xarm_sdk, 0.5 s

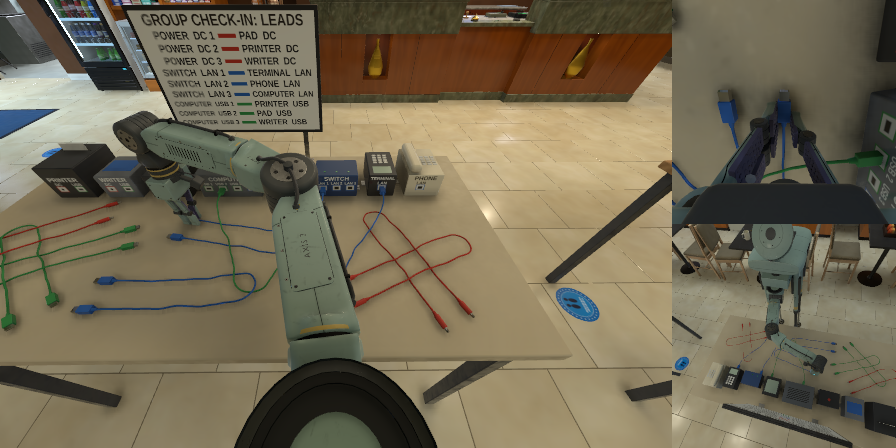R 726 404 820, 1 0 -100, 99 -16 1, 15. Base. Head 0 46. Camera 237 0 1294, 70 0 -72, 0 -100 0
arm.set_servo_cartesian([726.3, 404.5, 820.4, 179.6, 0.1, 81.0])
arm.set_gripper_position(104)
base.move(0.0, 0.0, 0.0)
head.move(-0.1, 45.9)

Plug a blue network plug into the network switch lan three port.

arm.set_servo_cartesian([725.3, 397.4, 907.0, 179.7, -1.3, 79.5])
arm.set_gripper_position(0)
base.move(-0.1, 0.0, 0.0)
head.move(0.0, 45.9)
